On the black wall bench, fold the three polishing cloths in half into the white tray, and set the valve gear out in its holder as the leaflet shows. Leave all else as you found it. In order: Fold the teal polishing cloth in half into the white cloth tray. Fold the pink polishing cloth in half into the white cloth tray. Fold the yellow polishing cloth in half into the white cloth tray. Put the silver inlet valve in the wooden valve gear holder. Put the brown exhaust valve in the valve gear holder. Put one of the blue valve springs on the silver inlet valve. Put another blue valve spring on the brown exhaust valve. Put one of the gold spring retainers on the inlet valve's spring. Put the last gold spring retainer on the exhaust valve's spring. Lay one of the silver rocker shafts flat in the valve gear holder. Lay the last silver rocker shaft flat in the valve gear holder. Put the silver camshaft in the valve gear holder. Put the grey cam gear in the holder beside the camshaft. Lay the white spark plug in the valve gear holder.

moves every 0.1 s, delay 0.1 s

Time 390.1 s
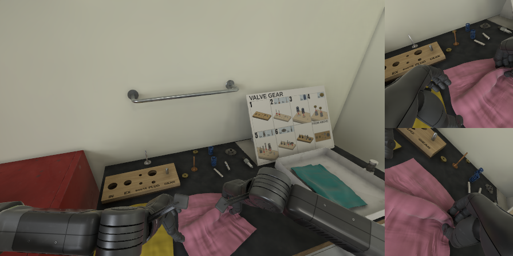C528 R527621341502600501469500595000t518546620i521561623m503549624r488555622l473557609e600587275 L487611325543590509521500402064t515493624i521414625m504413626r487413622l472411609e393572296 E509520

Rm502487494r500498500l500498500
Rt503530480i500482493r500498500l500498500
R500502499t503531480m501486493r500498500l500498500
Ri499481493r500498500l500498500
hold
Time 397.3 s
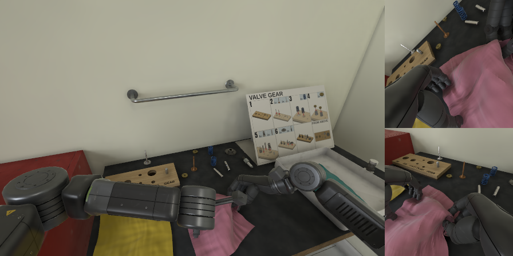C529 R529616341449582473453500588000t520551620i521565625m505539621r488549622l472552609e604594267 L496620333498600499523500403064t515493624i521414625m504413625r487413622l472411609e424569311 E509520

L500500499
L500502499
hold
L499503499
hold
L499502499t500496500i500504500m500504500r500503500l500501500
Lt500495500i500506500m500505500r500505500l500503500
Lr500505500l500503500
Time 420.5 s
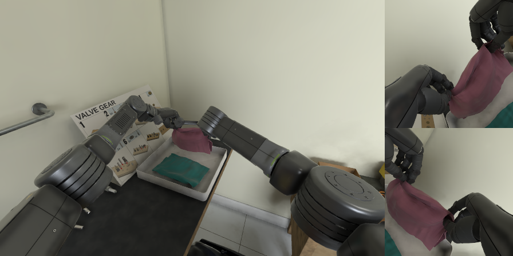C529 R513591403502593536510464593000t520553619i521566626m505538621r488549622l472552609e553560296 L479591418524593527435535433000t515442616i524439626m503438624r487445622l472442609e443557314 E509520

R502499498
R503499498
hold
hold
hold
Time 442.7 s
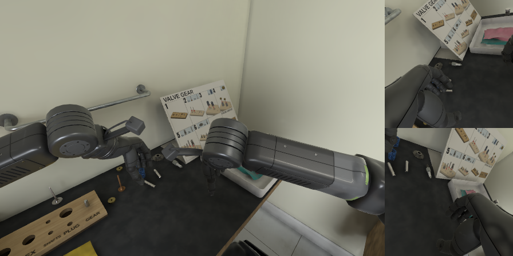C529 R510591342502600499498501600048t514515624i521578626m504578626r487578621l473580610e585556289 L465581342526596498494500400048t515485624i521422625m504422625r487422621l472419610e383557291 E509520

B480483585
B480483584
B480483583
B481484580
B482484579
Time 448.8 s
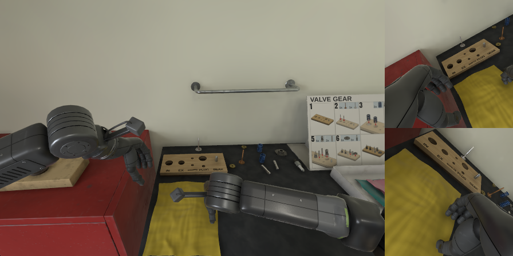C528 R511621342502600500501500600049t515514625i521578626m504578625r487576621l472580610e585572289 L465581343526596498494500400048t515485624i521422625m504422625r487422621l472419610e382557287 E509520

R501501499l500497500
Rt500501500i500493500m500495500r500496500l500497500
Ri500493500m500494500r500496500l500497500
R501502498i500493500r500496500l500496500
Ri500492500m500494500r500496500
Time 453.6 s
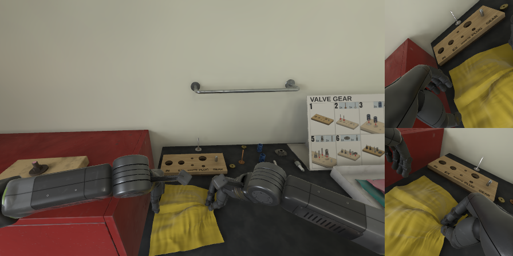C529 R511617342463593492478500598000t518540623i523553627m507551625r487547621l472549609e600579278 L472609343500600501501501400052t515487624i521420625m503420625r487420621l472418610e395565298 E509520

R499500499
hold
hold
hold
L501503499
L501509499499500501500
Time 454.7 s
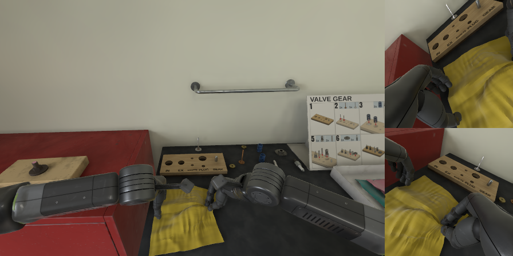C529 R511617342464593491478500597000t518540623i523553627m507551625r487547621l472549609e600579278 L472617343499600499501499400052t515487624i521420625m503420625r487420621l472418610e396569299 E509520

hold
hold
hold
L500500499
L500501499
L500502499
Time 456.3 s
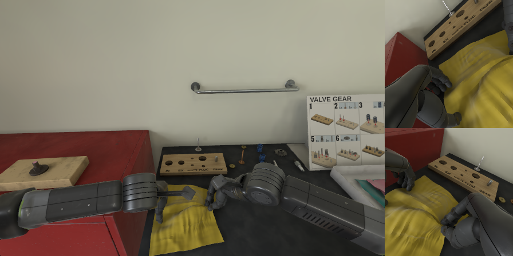C528 R511617342464593492478500597000t518540623i523553627m507551625r487547621l472549609e600579279 L473621343498600500501500400052t515487624i521420625m504420625r487420621l472418610e396571299 E509520

hold
Lm500499501
Li500498501
hold
L500500499
L500501499
Lm499500500
L500502500
hold
L500502499499500501500t500497500i500502500m500502500r500502500
Lt500495500i500505500m500505500r500505500l501503500
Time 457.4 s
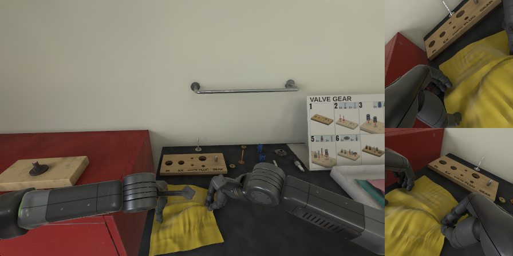C528 R511617342463593492478500598000t518540623i523553627m507551625r487547621l472549609e600579279 L473621343499600500501500400052t515487624i521421626m504420625r487420621l472418610e396571299 E509520

hold
Lt500495500i500506500m500505500r500505500l500503500
Li500506500m500505500r500504500l500503500
Lt500496500i500507499m500505500r500504500
Lt500497500i500502499m500505500r500504500l500503500
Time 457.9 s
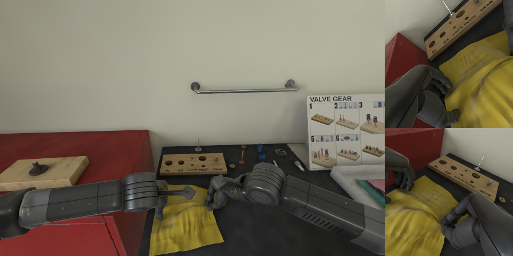C528 R511617342463593491478500597000t518540623i523553627m507551625r487547621l472549609e600579278 L473621343498600500501500400041t515480624i521422626m504427625r487427621l472422610e397571299 E509520

Lt500496500m500505500r500504500l500503500
Li500501500m500506500r500504500
Lt500496500m500503500r500504500l500503500
L500503498t500496500m500501499r500504500l500504500
Lt500496500r500504500
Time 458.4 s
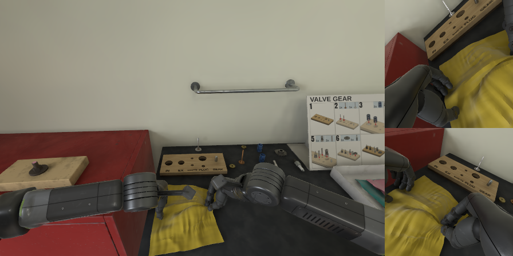C528 R511617342463593492478500597000t518540623i523553627m507551625r487547621l472549609e600579278 L473621343498600500501500400034t515476624i521423626m504430626r487433621l472426610e397571299 E509520

L500502497t500496500r500504500l500504500
Lt500496500r500504500l500505500
Lt500496500r500504500l500505500
L500503499t500496500i500501500r500504500l500506500
Lt500495500r500504500l500506500
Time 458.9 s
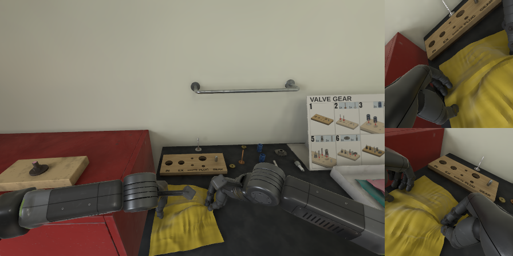C528 R511617342463593492478500597000t518540623i523553627m507551625r487547621l472549609e600579279 L473621343498600500501500400030t515472625i521422626m504431625r487440621l472433610e397571299 E509520

L500502499t500494500r500504500l500506500
Lt500498499r500502501
Lt502482494i500510498m501504499r500490500l500492499
Lt504465485i499520496m501509497
Lt506458476i499527493m501513496
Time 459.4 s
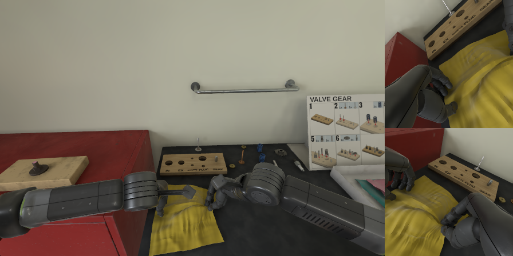C528 R511617342463593491478500597000t518540623i523553627m507551625r487547621l472549609e600579279 L473621343498600500501500400017t516461622i521425625m504433624r487438622l472435609e397571299 E509520

Lt504472483r500498500l500499500
Lt503481488i500518494m500509497r500502500l500502500
L500501498i500519494
L500502498t503481488i500520493m500510497r500503500l501503500
hold
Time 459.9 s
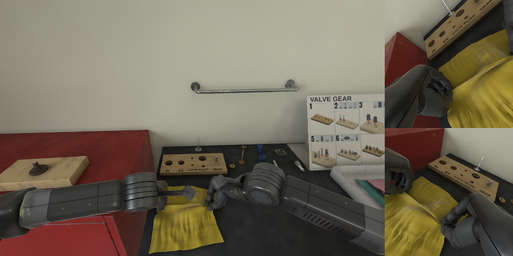C528 R511617342464593492478500597000t518540623i523553627m507551625r487547621l472549609e600579279 L473621343498600500501500400000t518444616i521432624m504438623r487435621l472433609e397571299 E509520

Lt502481487i499521493m500510497r500502500l500502500
Lt502480487r500502500l500502500
Li499522492m501510496
Lt502480486m501511496
Lt502480486i499523492r500501500l500501500
hold
Lt502479486
Lr500501500l500501500
Lt503479485i500524491
L500502499t503478485m501512495
hold
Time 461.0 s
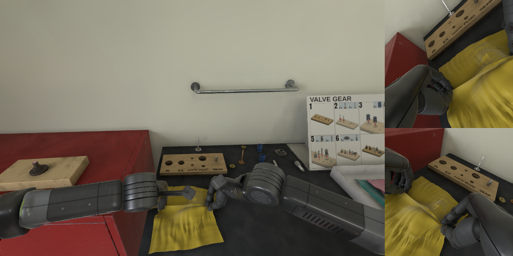C528 R511617342463593492478500597000t518540623i523554627m507551625r487547621l472549609e600579279 L473621343498600500501500400000t518443617i521432625m504440624r488440621l472438609e397571299 E509520

Lr500501500
Lt502478484l500501500
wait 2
R500495499 L501497498499503499500
R500492499500501499500 L500492498499505498500
R500486499501502499500 L499484499500507497500i498525491
R499483498501502498500 L499477499500509496500
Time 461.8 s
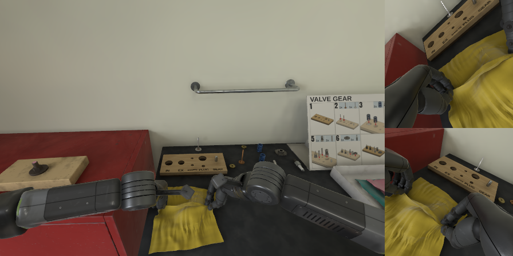C529 R511616342464593492478500598000t518540623i523554627m507551625r487547621l472549609e600578279 L472620343499600499498499400000t520441616i522432625m505444623r488441621l472439609e395571298 E509520

R499480498501502498500 L499473499500510496500t502482487r500501500l500501500
R499480498500502497500 L499474499500510496500
R499479498500503497500 L498474500500511497500
R498477497501503496500 L498475501500511497500i500526490
R497475496501503495500 L498475502499511498500
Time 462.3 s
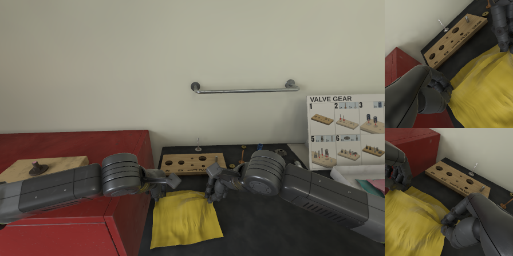C528 R511607342467594494482500598000t518540623i523554627m507551625r487547621l472549609e599573281 L472608343505600499482499402000t518438615i520431625m505451620r488442621l472440609e390566294 E509520

R497474496501503494500 L498475502499511498500
R498474496501504494500 L499474502499511499500t503482487m500502500r500501500e494488496
R498475495501504494500 L499475502500511499500i496523491l500501500e496488497
R499475495501504495500 L499475502500511499500
R498475495500504495500e491478507 L498475502500511498500t504483487i496524491m500504499r500501500l500502500
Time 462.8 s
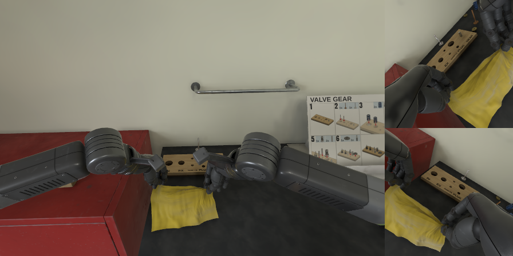C528 R509595341476597497488500599000t518540623i523554627m507551625r487547621l472549609e595565285 L471597344507600496463499407000t517436614i524435625m505450621r488442621l472440609e387561292 E509520

R498474496500503495500 L498475501499511498500
R498475496501503494500 L498475501499510499500r500501500
R499479497501503495500 L499479501500509499500t505481486i497524490r500501500
R500484497 L500484501500507499500r500501500l500501500
R500491498500501499500 L500492500m500504498
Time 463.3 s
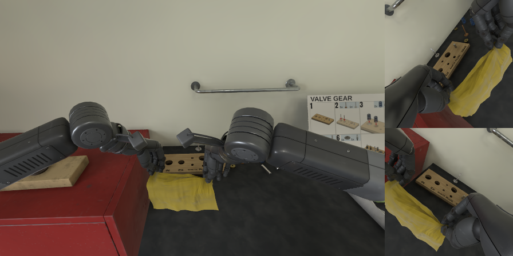C529 R509583339485599499494500600000t518540623i523554627m507551625r487547621l472549609e590554288 L470585345509599494447500415000t516437615i523436625m505451621r488444621l472442609e386557291 E509520

L501496499i497525490r500501500
R501499499
hold
Lt505481485
hold
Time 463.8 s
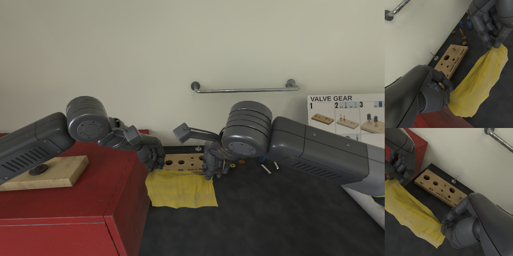C529 R508581339486599499495500600000t518540623i523554627m507551625r487547621l472549609e589553288 L470583345509599493445500417000t515436615i523436625m504452621r488445621l472443609e386557291 E509520

hold
Lt506482487
R502498499
Lr500501500
L501499499t506483486l500501500
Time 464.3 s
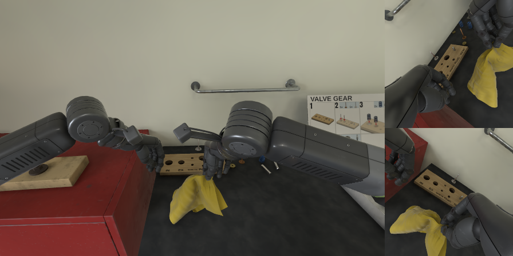C529 R509581339486599499495500600000t518540623i523554627m507551625r487547621l472549609e589553288 L470583345509599493445500417000t515434614i523442624m504452621r488445621l472443609e386557291 E509520

R500499499
Lt506483487i497518492
R501499499 Lt504490492i498514496m500501500
Lt503496496i499510498m500499501
Lt502503500i500506500m500497502
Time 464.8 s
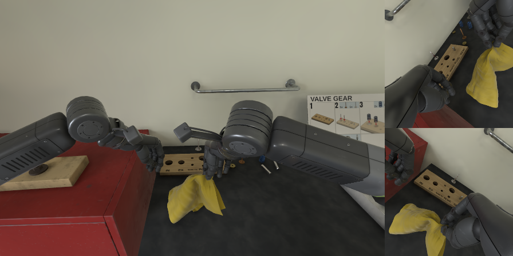C529 R509581339486599499495500600000t518540623i523554627m507551625r487547621l472549609e589553288 L470583345509599493445500417000t514434614i522441624m504452621r488446621l472444609e386557291 E509520

Lt500510503i499502501m500495502
Lt499517506i500497502m499493503
Lt499516506m499492504
Lt498515505i500497501
Lm500495502
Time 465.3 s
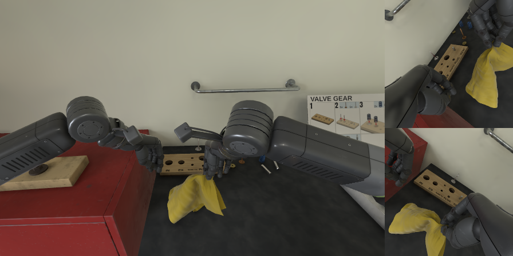C529 R509581339486599499495500600000t518540623i523554627m507551625r487547621l472549609e590553288 L470583345509599493445500417000t515444617i523439627m503449623r488446621l472444609e386557291 E509520

Lt498515502i499505500m500496500r500498500
L501499499500499499500t499512502i499504500m500497500r500496500l501496500
L501500499499498498500t500510502i499502499m500496500r500495500l501495500
L501501499499496496500t501506502i499498499m500497500r500495500l500494500
L501502499498495494500m501497500
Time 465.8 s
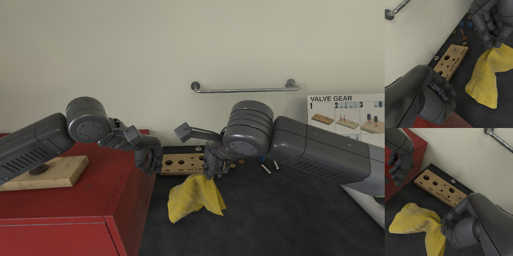C529 R509581339486599499495500600000t518540623i523554627m507551625r487547621l472549609e590553288 L470583345511599493446500416008t513464621i522442627m503441625r488442621l473441609e386557291 E509520

L501502499498494492500t501504501i500496499m501496500r500496500l500495500
L502502500498493492500m500498501l500497500
L502502499498493493500t501505501i500495500m500496501r500495500l500495500
L502502499498494493500t501502502i499498500m500498501r500497500l500498500
L502502499498494492500t501505501i499495499m500495500r500495500l500495500
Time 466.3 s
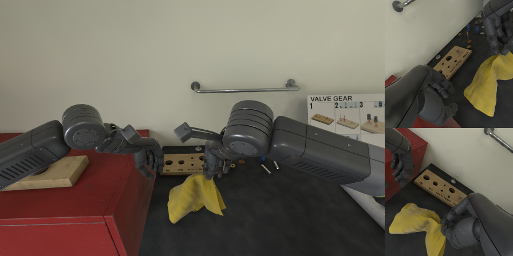C529 R509581339486599499495500600000t518540623i523554627m507551625r487547621l472549609e590553288 L471585346523597491455503411018t514470623i522436626m504437625r488436621l472434609e384560289 E509520

L502503500497493492500t500500501i499499500m500499500r500499500l500499500
L502503500497493492500t500505500i500494500m500494500r500495500l500494500
L502503499498494493500t500501500i500499500m500499500r500500501l500500501
L502502499498494493500t500506500i500495500m500495500r500495500l500495500
L502502499498493492500t500501500i500501500m500501500r500500501l500501500
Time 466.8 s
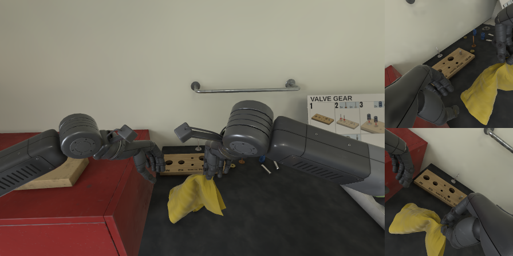C529 R509581339486599499495500600000t518540623i523554627m507551625r487547621l472549609e590553288 L472586346537593490465504406029t515475625i521431626m504431626r488431622l472428609e381562286 E509520

L502503499498493492500t500505500i500495500m500495500r500494500l500495500
L502503499498494492500t501500500i500500499m500500499r500500499l501500500
L501502499498494493500t500505500i500494500m500494500r500495499l500494500
L501503499497493493500t500501500i500499500m500499500r500499500l500499500
L502503499497493493500t500506500i500494500m500494500r500494500l500494500
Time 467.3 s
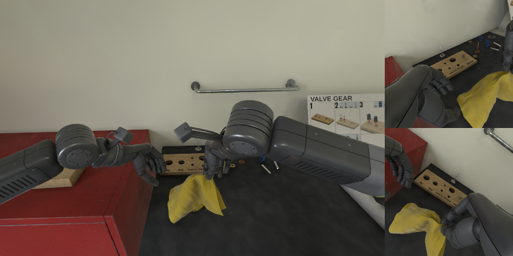C529 R509581339486599499495500600000t518540623i523554627m507551625r487547621l472549609e590553288 L473588346550586492477504403036t515479625i521428625m504428625r488427621l473425609e379565283 E509520

L502503499498494492500t500501500i500499500m500499500r500499500l500499500
L502502499498494492500t500506500i500495500m500495500r500495500l500495500
L502503499498493492500t500501500i500499500m500499500r500500501l500497500
L503504499498494493500t500506500i500495500m500495500r500495500l500495500
L504505499498495494500t500501500i500499500m500499500r500499500l500495500
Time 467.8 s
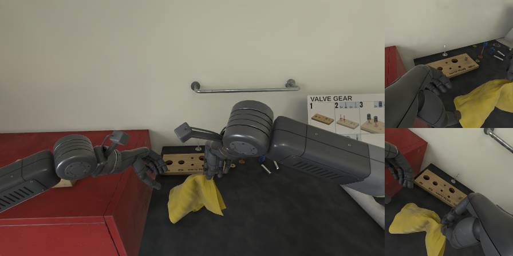C529 R509581339486599499495500600000t518540623i523554627m507551625r487547621l472549609e590553288 L474590346561579494488502401047t515484625i521422625m504422625r487421622l472419609e377567281 E509520

L508510498498496495500t500506500i500495500m500495500r500494500
L512517498t500501500i500499500m500499500r500499500l501499500
L513519498t500506500i500494500m500494500r500494500l500497500
L511516499t500508500i500492500m500492500r500492500l500494499e505505506
L507509499i500492500
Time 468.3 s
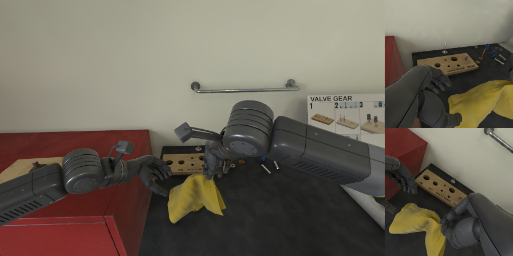C529 R509581339486599499495500600000t518540623i523554627m507551625r487547621l472549609e590553288 L478596346567574496494500400056t515489625i521418625m504417625r487417622l472413610e378570281 E509520

hold
hold
hold
L503501499
L505504499
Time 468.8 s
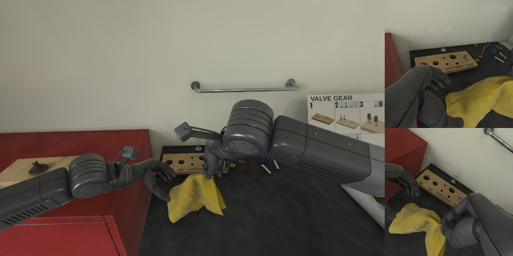C529 R509581339486599499495500600000t518540623i523554627m507551625r487547621l472549609e590553288 L480598346567574496494500400071t515496625i521410625m504410625r487410622l472408608e379571282 E509520

L508508498
L510509498
L512511497
L512511497
L510509498501499500500
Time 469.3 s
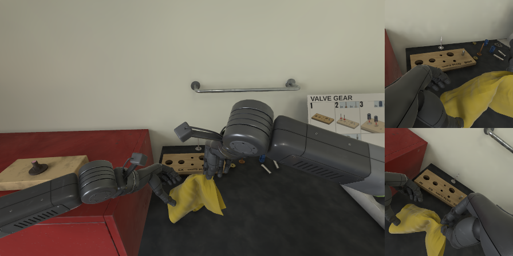C529 R509581339486599499495500600000t518540623i523554627m507551625r487547621l472549609e590553288 L484603345567574496494500400071t515496625i521410625m504410625r487410622l472408608e381573284 E509520

L508506498
L505503498
hold
hold
hold
Lt500496500i500505500m500505500r500504500l500505501
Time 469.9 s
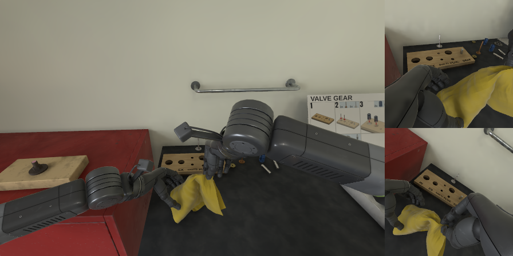C529 R509581339486599499495500600000t518540623i523554627m507551625r487547621l472549609e590553288 L487606345567574497495501400071t515496625i521410625m504410625r487410622l472408608e383576285 E509520

Ll500505501
Li500505500m500505500r500505500l500504500
Lt500497500i500505500m500505500r500505500l500500499
Lt500497500i500505500m500505500r500505500l499498499
Lt500497500i500505500m500505500r500505500l499497498
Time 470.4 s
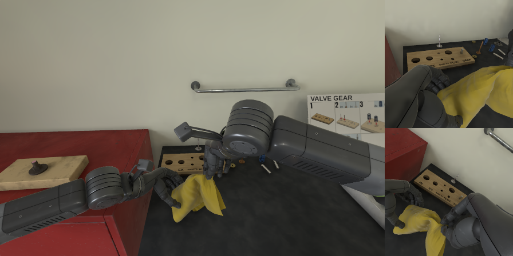C529 R509581339486599499495500600000t518541623i523554627m507551625r487547621l472549609e589553288 L487606345567574497495501400060t515492625i521417625m504417625r487416622l473418611e383576285 E509520

Lt500496500i500505500m500505500r500505500l499496498
Lt500496500i500505500m500505500r500505500l499496498
Lt500496500i500505500m500505500r500505500l499492498
Lt500496500i500505500m500505500r500505500
Lt500496500i500505500m500505500r500505500
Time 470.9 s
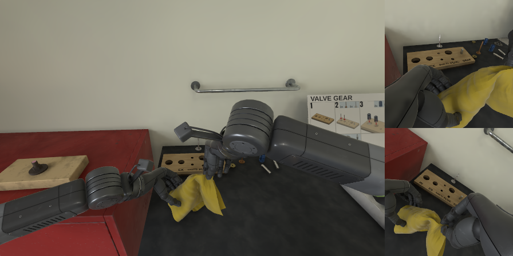C529 R509581339486599499495500600000t518541623i523554627m507551625r487547621l472549609e589553288 L487606345567574497495501400046t515486625i521425625m504425625r487424622l473414610e383576285 E509520

Lt500495500i500505500m500505500r500506500
Lt500495500i500505500m500505500r500506500
Lt500495500i500505500m500505500r500506500
Lt500495500i500505500m500505500r500506500
Lt500495500i500505500m500505500r500506500
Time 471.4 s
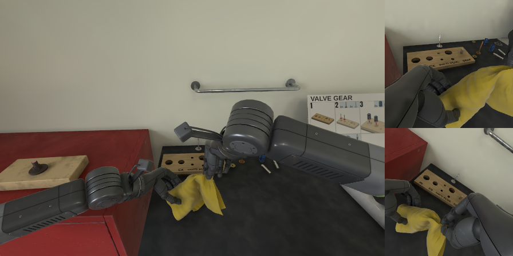C529 R509581339486599499495500600000t518541623i523554627m507551625r487547621l472549609e590553288 L487606345567574497495501400031t515479625i521433626m504433625r487433622l472410609e383576285 E509520

Lt500495500i500506500m500505500r500506500
Lt500495500i500506500m500505500r500506500
Lt500495500i500506500m500506500r500506500
Lt500495500i500506500m500506500r500506500
Lt500495500i500506500m500506500r500506500
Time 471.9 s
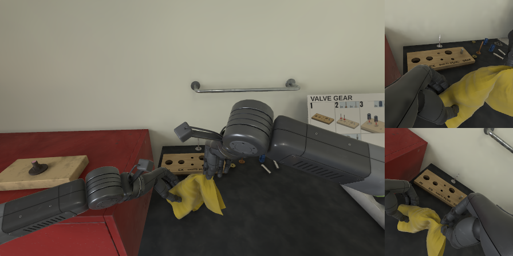C529 R509581339486599499495500600000t518541623i523554627m507551625r487547621l472549609e590553288 L487606345567574497495501400015t515472625i521442626m504442626r488442622l472410609e383576285 E509520

Lt500495500i500506500m500506500r500506499
Lt500495500i500506500m500506500r500506499
Lt500494500i500507499m500506500r500506500
Lt500494499i500506498m500506499
Lt500494500
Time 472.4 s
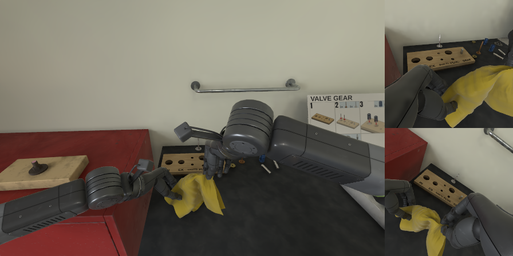C529 R509581339486599499495500600000t518541623i523554627m507551625r487547621l472549609e590553288 L487606345567574497495501400000t515465625i521450625m504451626r487452622l472410609e383576285 E509520

Lt500494499
hold
Lt501487495i499507497m501504498
Lt502477491i498512495m501507497
Lt503469486i498517493m501509496l501501500
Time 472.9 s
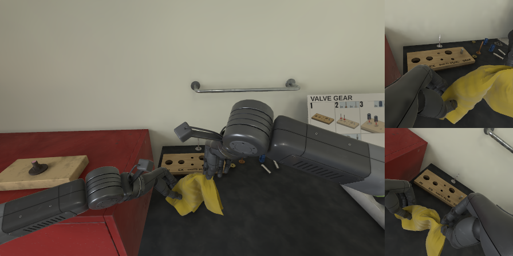C529 R509581339486599499495500600000t518541623i523554627m507551625r487547621l472549609e589553288 L487606345567574497495501400000t515463625i521450625m504453626r488453622l472410609e383576285 E509520

Lm501508495
Ll500501500
Ll500502500
hold
Ll500502500
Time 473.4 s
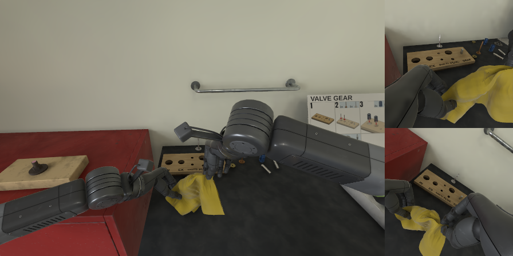C529 R509581339486599499495500600000t518541623i523554627m507551625r487547621l472549609e589553288 L487606345567574497495501400000t514462625i520450625m502454625r488453622l473413609e383576285 E509520

hold
Ll500502500
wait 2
Ll500501500
L500498499
L499496500500502502500l500501500
L497493500500503504500l500501500
L495489501501505507500l500501500
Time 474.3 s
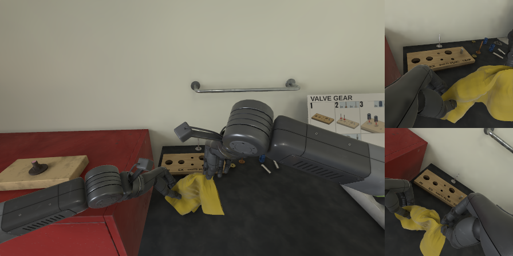C529 R509581339486599499495500600000t518541623i523554627m507551625r487547621l472549609e590553288 L486605345566575496493500400000t514462625i520450625m502454625r488453622l473417609e383575285 E509520

L493487501501506509500l500501500
L492485501501507510500l500501500
L492485501501507510500l500501500
L492485501502508510500l500501500
L493485501502508509500l500501500
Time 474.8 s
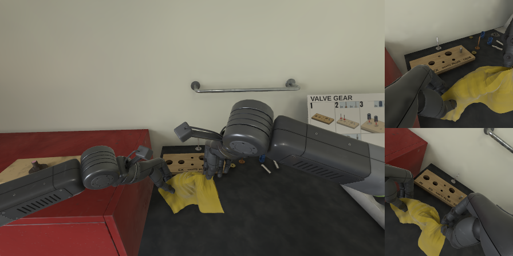C529 R509581339486599499495500600000t518541623i523554627m507551625r487547621l472549609e590553288 L482599346553584491483500402000t514462625i520450625m502454625r488453622l473418609e383570287 E509520

L493485501502507509500l500501500
L494485502502507509500l500501500
L495485502503507510500l500501500
L496486502503508510500l500501500e506487507
L496487501503508509500l500501500
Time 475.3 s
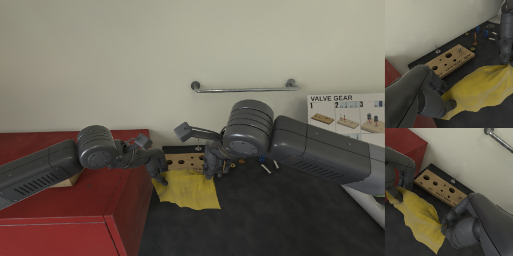C529 R509581339486599499495500600000t518541623i523554627m507551625r487547621l472549609e590553288 L478593347538592489470501405000t514462625i520450625m502454625r488453622l472420609e384565289 E509520

L496487501503507509500l500502500
L496488501504507509500
L497487501504507509500
L497487502504507509500l500502500
L497487502503507509500
